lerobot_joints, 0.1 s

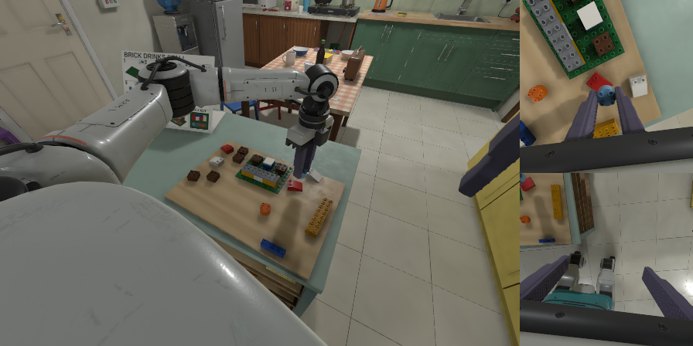R joints 138 25 -99 96 -46 98 -110, 363 -84 370, 0 0 -100, 0 -100 0, 128. L joints 87 40 -89 81 -92 88 -54, 540 244 82, 0 0 -100, 100 -9 0, 30. Torso joints 370. Base. Head 41 45. Camera 131 53 511, 53 46 -71, 66 -75 0
{"right_j1.pos": 137.5, "right_j2.pos": 25.5, "right_j3.pos": -99.5, "right_j4.pos": 95.9, "right_j5.pos": -46.4, "right_j6.pos": 97.5, "right_j7.pos": -110.2, "right_grip.pos": 100, "left_j1.pos": 86.8, "left_j2.pos": 40.2, "left_j3.pos": -89.4, "left_j4.pos": 81.0, "left_j5.pos": -92.3, "left_j6.pos": 88.0, "left_j7.pos": -54.4, "left_grip.pos": 24, "t1.pos": 370.3, "forward.pos": 0.0, "left.pos": 0.0, "turn_left.pos": 0.0, "pan.pos": 41.2, "tilt.pos": 45.4}

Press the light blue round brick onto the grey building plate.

{"right_j1.pos": 137.8, "right_j2.pos": 25.2, "right_j3.pos": -99.3, "right_j4.pos": 95.3, "right_j5.pos": -46.1, "right_j6.pos": 98.1, "right_j7.pos": -110.4, "right_grip.pos": 100, "left_j1.pos": 89.0, "left_j2.pos": 49.3, "left_j3.pos": -91.6, "left_j4.pos": 86.7, "left_j5.pos": -90.8, "left_j6.pos": 87.9, "left_j7.pos": -51.8, "left_grip.pos": 16, "t1.pos": 366.5, "forward.pos": -0.1, "left.pos": 0.0, "turn_left.pos": 0.0, "pan.pos": 41.2, "tilt.pos": 45.4}
